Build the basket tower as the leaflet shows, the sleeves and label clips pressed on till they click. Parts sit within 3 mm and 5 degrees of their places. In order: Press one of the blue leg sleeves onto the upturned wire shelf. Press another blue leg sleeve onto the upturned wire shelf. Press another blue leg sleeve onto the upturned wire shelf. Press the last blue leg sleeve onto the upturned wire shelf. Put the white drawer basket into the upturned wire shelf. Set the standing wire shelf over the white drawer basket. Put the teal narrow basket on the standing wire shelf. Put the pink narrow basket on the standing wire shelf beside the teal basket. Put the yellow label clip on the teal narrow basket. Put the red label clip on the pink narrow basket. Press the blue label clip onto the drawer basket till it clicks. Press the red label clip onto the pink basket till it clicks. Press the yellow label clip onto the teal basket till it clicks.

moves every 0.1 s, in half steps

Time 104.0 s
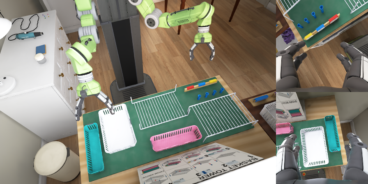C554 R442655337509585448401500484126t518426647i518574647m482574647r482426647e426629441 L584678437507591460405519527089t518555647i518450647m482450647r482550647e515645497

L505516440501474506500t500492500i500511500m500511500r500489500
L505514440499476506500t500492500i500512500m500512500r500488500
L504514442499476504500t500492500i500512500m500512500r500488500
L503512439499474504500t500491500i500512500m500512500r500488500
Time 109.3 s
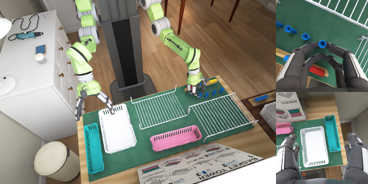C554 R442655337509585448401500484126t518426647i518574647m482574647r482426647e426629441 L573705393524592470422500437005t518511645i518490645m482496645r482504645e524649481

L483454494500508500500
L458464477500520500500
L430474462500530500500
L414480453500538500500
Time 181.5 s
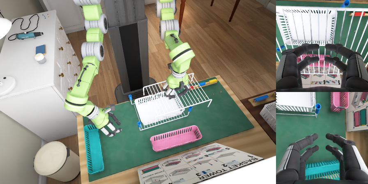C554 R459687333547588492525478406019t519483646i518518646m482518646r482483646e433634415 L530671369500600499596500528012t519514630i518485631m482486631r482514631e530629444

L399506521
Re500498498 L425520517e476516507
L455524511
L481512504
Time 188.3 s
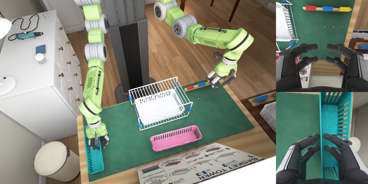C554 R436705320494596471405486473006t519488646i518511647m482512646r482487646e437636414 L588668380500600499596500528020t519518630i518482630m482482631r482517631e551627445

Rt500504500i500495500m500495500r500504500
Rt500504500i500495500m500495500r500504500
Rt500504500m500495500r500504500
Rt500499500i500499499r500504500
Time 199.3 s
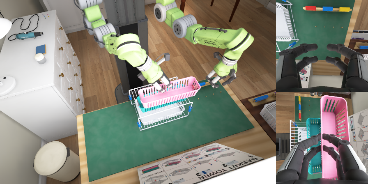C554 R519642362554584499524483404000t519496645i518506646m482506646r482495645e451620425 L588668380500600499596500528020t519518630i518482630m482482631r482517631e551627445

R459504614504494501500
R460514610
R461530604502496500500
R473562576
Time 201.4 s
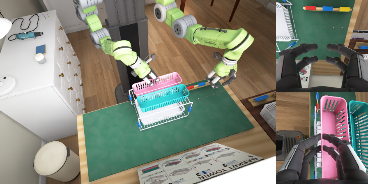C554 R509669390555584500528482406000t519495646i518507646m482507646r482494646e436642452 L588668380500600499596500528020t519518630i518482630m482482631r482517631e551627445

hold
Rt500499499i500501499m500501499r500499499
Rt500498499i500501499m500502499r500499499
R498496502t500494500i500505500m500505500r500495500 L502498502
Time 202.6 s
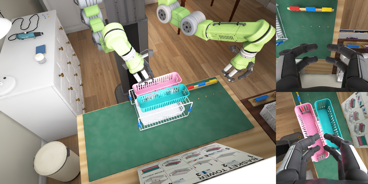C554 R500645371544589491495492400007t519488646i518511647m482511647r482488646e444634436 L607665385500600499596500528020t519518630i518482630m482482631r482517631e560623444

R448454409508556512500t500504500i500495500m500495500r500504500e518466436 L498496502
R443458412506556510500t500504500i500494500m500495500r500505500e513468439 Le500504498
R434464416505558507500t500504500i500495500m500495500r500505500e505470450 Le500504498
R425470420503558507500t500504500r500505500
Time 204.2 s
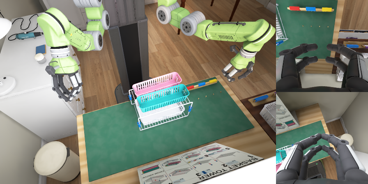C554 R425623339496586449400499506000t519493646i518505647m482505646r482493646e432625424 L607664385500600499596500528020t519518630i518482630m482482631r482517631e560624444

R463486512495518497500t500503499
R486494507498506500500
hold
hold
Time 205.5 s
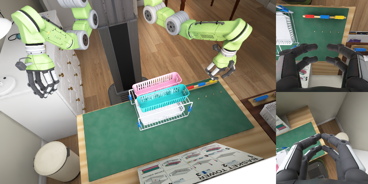C554 R399623343494585447401501512000t519492646i518505647m482506646r482493646e412625428 L585663388501600499596499528020t519518630i518482630m482482631r482517631e541624447

Rr500503498
hold
hold
hold
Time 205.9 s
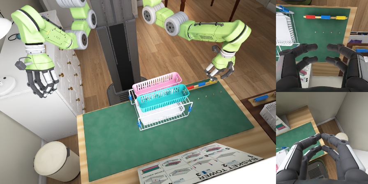C554 R403622343493585448401499511000t519492646i518505647m482505646r482492646e411625428 L588666388500600499596500528020t519518630i518482630m482482631r482517631e540624446

hold
hold
hold
hold
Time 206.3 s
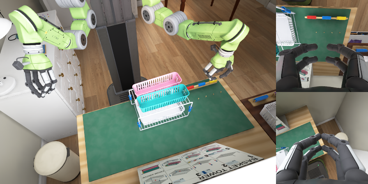C554 R399623343494585447401500512000t519492646i518505647m482505646r482492646e411625429 L585664388501600499596499528020t519518630i518482630m482482631r482517631e540624447

hold
hold
Lt499500501i500500501m500500501r500501501
Lt499509508i500492508m500491508r500509508
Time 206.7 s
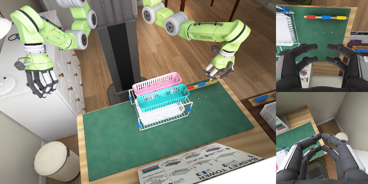C554 R401622343494585448401500512000t519492646i518505647m482505646r482492646e411625428 L587665388500600499596500528020t519518630i518482631m482482631r482517631e540624447

Lt500527517i500473517m500473517r500528517
Lt500543516i500458516m500458516r500543516
Ri500497498 Lt500541508i500455507m500455507r500545507
Lt500530499i500469499m500469499r500531499
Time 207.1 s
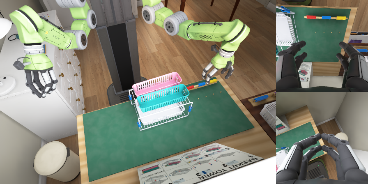C554 R400622343494585448401500512000t519492646i518505646m482505646r482492646e411625428 L586664388501600499596500528102t518559649i518442649m482441649r482559649e540624447

hold
hold
Li500498500
Lt500499500i500501500m500501500r500499500
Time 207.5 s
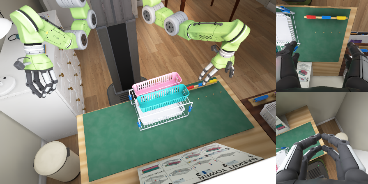C554 R401622343494585448401500512000t519492646i518506646m482505646r482492646e411625428 L586665388500600499596500528126t518574646i518426646m482426647r482574647e540624447

L501502504500496500500t500488500i500507500m500506500r500494500
L504508509500488502500t500487500i500512500m500512500r500488500
L507516516499478504500t500489500i500512500m500511500r500489500
L509522523499470506500t500493500i500512500m500511500r500489500
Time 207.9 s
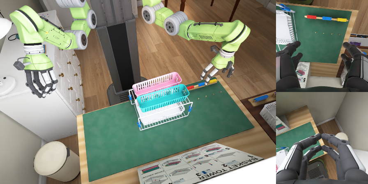C554 R401623343494585448401500512000t519492646i518506646m482505646r482492646e411625428 L587666389499600499593501536107t518561647i518438647m482437647r482563647e540624448

L513526527499464506500t500495500i500512500m500511500r500489500
L514530530499460506500t500495500i500512500m500511500r500489500
L516532530500458508500t500495500i500512500m500511500r500489500
L514532530500458508500t500493500i500512500m500511500r500489500
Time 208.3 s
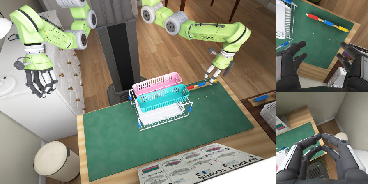C554 R401622343494585447401500512000t519492646i518506646m482505646r482492646e411625428 L590673395495600498580506560086t518554647i518452647m482450647r482550647e541626451

L514532530500456508500t500492500i500512500m500511500r500489500
L514532530501456506500t500492500i500512500m500511500r500489500
L514530530503458507500t500492500i500512500m500512500r500488500
L514532530502458509500t500491500i500512500m500512500r500488500
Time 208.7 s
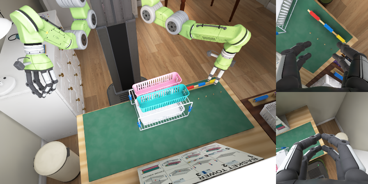C554 R401622343494585448401500512000t519492646i518506646m482505646r482492646e411625428 L593680401490599496557509582062t518544647i518466647m482463647r482537647e543627455

L516532530502458509500t500491500i500512500m500512500r500488500
Rm500497499 L516532530504458509500t500488500i500505500m500511500r500489500
L514530530504460509500t500488500i500505500m500506500r500494500
L514530528505458507500t500488500m500504500r500496500
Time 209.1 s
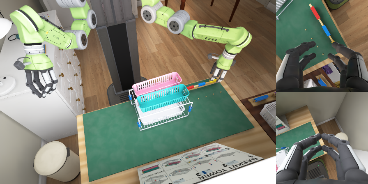C554 R401622343494585448401500512000t519492646i518506646m482505646r482492646e411625428 L596686406484599495529510595039t518531647i518476647m482476647r482524647e545628457

Rm500497498 L514530530505458507500t500497499i500507498m500507498r500493498
L514530530506458510500t500491497i500516495m500517495r500483495
L514530530506460510500t500499500i500501500m500501500r500499500
L514532528507460508500t500492499i500506498m500506498r500494498
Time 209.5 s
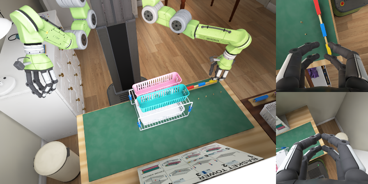C554 R401622343494585447401500512000t519492646i518506646m482506646r482493645e411625428 L600693412479598494499506600019t518522645i518487644m482487644r482513644e548629459

Rr500503499 L513530525507462508500t500500501i500491502m500491502r500509502
L511524523507468508500i500493502e515506505
L508516518505476505500
L505512515503482503500t500501501
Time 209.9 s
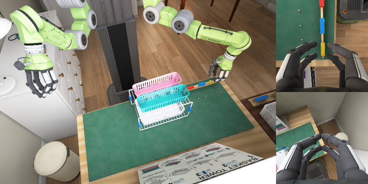C554 R401623343494585448401500512000t519492646i518506646m482506646r482492646e411625428 L602699417476597493475501597026t518521646i518479646m482479646r482521646e551630460

L502504509502490500500
Ri500496499
hold
Ri500496498
Ri500496498 L500498500
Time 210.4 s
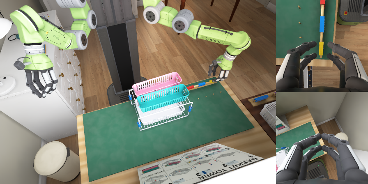C554 R401622343494585448401500512000t519492646i518505646m482506646r482492646e411625428 L602700418476597493471500596027t518522647i518478647m482478646r482522646e551630461

hold
L500502502
L498514502
L500526500
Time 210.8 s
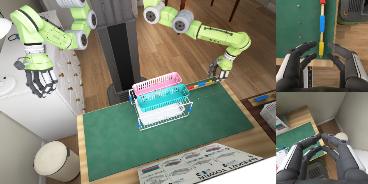C554 R401622343494585447401500512000t519492646i518505646m482506646r482492646e411625428 L603701418476597493471500596027t518522647i518478647m482478646r482522646e552630461

L500532500
L500530500498500500500
Rr500504499 L498520502
L498512502t500496500i500504500m500502501r500498501
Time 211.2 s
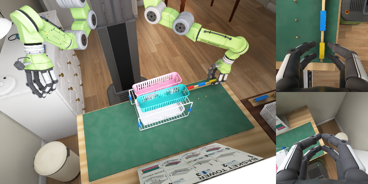C554 R401622343494585448401500512000t519492646i518505646m482506646r482492646e411625428 L603707417475597492471500596027t518522647i518478647m482478646r482522646e552633460

Rm500496499 L498508502t500494500i500505500m500504501r500496501
Li500505500m500505500r500495500
L500500502t500494500i500505500m500506500r500494500
Lt500495500i500505500m500506500r500494500
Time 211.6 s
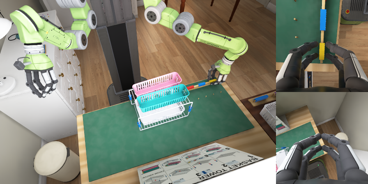C554 R401622343494585447401500512000t519492646i518505646m482506646r482493646e411625428 L603708417476597492471501596016t518515647i518483647m482483647r482517647e552633460

Lt500495500i500505500m500506500r500494500
Lt500494500i500506500m500506500r500494500
Lt500498499i500502499m500502499r500498499
Lt500486493i500520490m500520490r500480490
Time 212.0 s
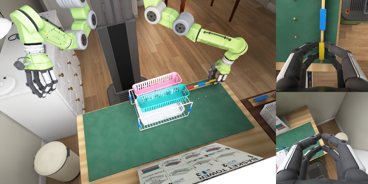C554 R401622343494585447401500512000t519492646i518505646m482506646r482493646e411625428 L603708417476597492471501596010t518512648i518486648m482486648r482513648e552633460

Lt500475485i500536477m500536477r500465478
Lt500468479i500544468m500544468r500457469
hold
hold
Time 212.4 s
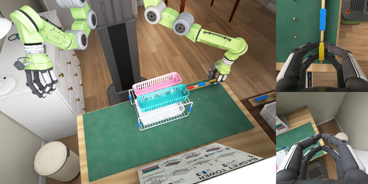C554 R401622343494585448401500512000t519492646i518505646m482506646r482493646e411625428 L603709417475597492471500596006t518510646i518487646m482488646r482511646e552633460

hold
Lt500470481
L496498501
Rt500502499
hold
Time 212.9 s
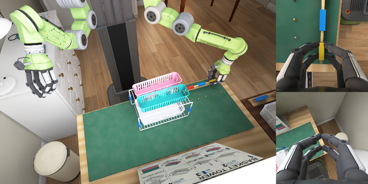C554 R401622343494585448401500512000t519492646i518505646m482506646r482493646e411625428 L603709417475597492471501596006t518510646i518487646m482488646r482511646e552633460

hold
L500478502
Rm500497498r500503498 L500458500
L498450500
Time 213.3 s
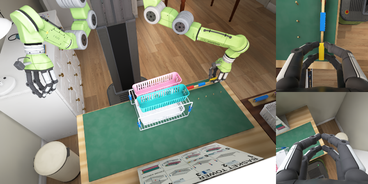C554 R401622343494585448401500512000t519492646i518505646m482506646r482493646e411625428 L603703417476597492471501596006t518510646i518487646m482488646r482511646e552632461

L491450496502498502500
Rr500503499 L474440488502488502500
L458428479500478500500
L441418471500472500500
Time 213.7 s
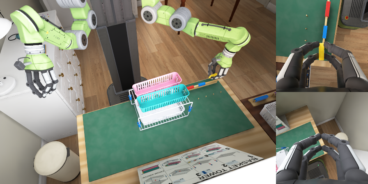C554 R401622343494585448401500512000t519492646i518505646m482506645r482492646e411625428 L597690414477597490461500592006t518510646i518487646m482488646r482511646e547627461

L433412467500468502500e451478510
L429412466500466502500e453488508
L429412466500464502500e455490509
L430412464500464502500e460488504
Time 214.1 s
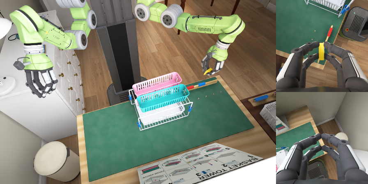C554 R401622343494585448401500512000t519492646i518505646m482506645r482492646e411625428 L583672407480597484440501580006t518510646i518487646m482488646r482511646e537623464

L430414462502464502500
L425422459502464502500
Rm500496499 L417432456500464502500
L408448452500462502500
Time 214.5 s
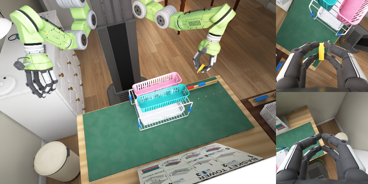C554 R401622343494585448401500512000t519492646i518505646m482506646r482492646e411625428 L567657398485597480421501562006t518510646i518487646m482488646r482511646e529624464

L402464450500462502500
Rr500504499 L399480448500464502500
L397492445500466502500
L397498445500466502500
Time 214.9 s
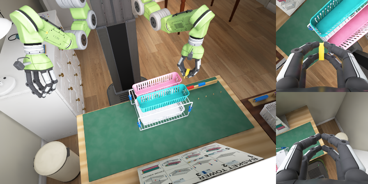C554 R400623343494585448401500512000t519492646i518505646m482505646r482492646e411625428 L546653386490597477408500539006t518510646i518487646m482488646r482511646e522626463

L397498447500464502500
L397498447498464502500
L397498445498466502500
L397498445498466502500
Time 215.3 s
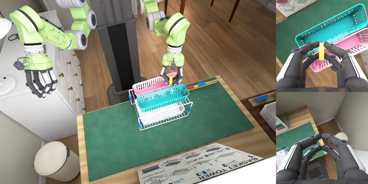C554 R400623343494585448401500512000t519492646i518505646m482505646r482493646e411625428 L525653374496597475401500515006t518510646i518487646m482488646r482511646e515626459

L397498445500466502500
L399500446500466500500
L399498446498466500500
L397498447498466502500
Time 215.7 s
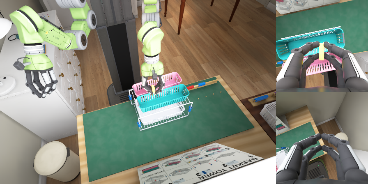C554 R400623343494585448401500512000t519492646i518505646m482505646r482493646e411625428 L504653362503597475400501490006t518510646i518487646m482488646r482511646e508623451

L403500448498466502500
L421510458498472502500
L445518470498480500500
L472516486
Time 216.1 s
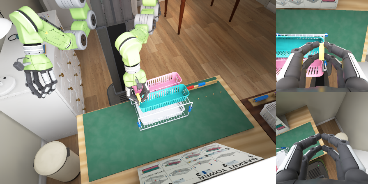C554 R400623343494585448401500512000t519492646i518505646m482505646r482493646e411625428 L488656354508597475404501472006t518510646i518487646m482488646r482511646e500619442

L492506498500498502500
Lr500459471
hold
hold
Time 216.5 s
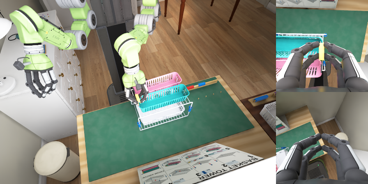C554 R400622343494585447401500512000t519492646i518505646m482505646r482493646e411625428 L488656354507597475404500472006t518510646i518487646m482488646r482511646e499619442

hold
Ri500497499
L503498503
Rm500497498r500503498
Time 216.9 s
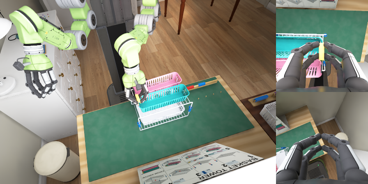C554 R400623343494585448401500512000t519492646i518506646m482505646r482493646e411625428 L488656354507597475404500472006t518510646i518487646m482488646r482511646e500619442

Ri500497498
L502500502
Rr500503499
L500502502
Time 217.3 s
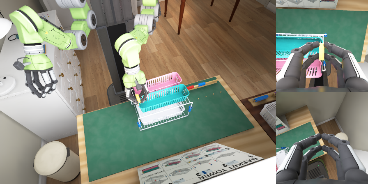C554 R400623343494585448401500512000t519493646i518506646m482506645r482492645e411625428 L488656354507597475404500472006t518510646i518487646m482488646r482511646e500619442

L498508502
Ri500496499 L498514502
L500518502
L502518502
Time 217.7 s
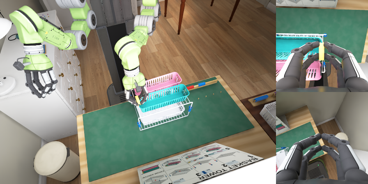C554 R400623343494585448401500512000t519492646i518506646m482506645r482492646e411625428 L488660354507597475404500472006t518510646i518487646m482488646r482511646e499620442

L503520503
L503520503
L502520502
L500514502
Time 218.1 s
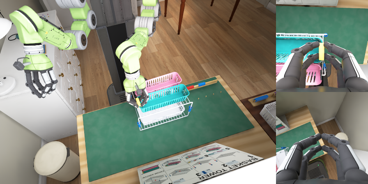C554 R400623343494585448401500512000t519492646i518505646m482506645r482492646e411625428 L488664354507597476404500472006t518510646i518487646m482488646r482511646e500622442

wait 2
Rr500504499 L502498502
Rm500496499
Lt500484492i500525488m500524488r500477489
L502496502t499500500i500501500m500501500r500499500
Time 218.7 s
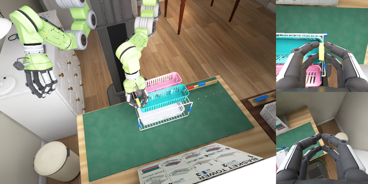C554 R400623343494585448401500512000t519492646i518505646m482506646r482493646e411625428 L488665354507597475404500472007t518510646i518487646m482488646r482511646e500623443

Lt500501500i500499500m500499500r500501500
Lt500501500i500499500m500499500r500501500
Lt500501499i500499499m500499499r500501499
Lt500502499i500498499m500499499r500502499
Lt500509500i500492500m500492500r500509500
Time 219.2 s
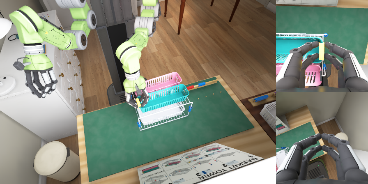C554 R400623343494585448401500512000t519492646i518505646m482506646r482493646e411625428 L488664354507597475404500472013t518513646i518484646m482485646r482514646e500623443

L502486502498502500500
L501460504496506501500i500496501m500495501
L501444504489516502500i500499500m500498500r500502500
L503448505482528500500
